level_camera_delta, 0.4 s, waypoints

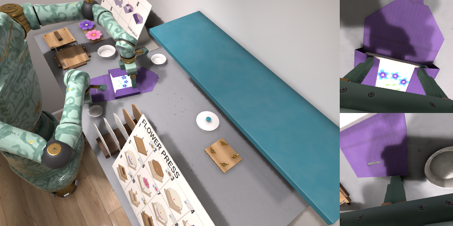R -340 855 641, -11 94 32, 30 34 -89, 0. L -150 839 760, 0 100 1, 33 1 -94, 100. Base. Camera 870, 4 83 55, 100 -5 0

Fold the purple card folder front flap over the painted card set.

R504490501501500499500 L499503499499501500500
